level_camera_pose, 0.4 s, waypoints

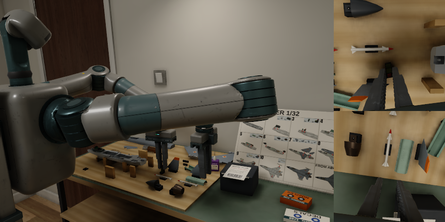R 119 442 941, 0 100 1, 57 -1 82, 30. L -48 474 1103, 0 100 0, -88 0 47, 14. Base. Camera 1315, -1 20 98, 100 6 0
R530611485500600501557499582030 L488618526500600500412500547014 B500500500

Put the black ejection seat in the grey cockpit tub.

R529610486 L487615526500600500412500548011
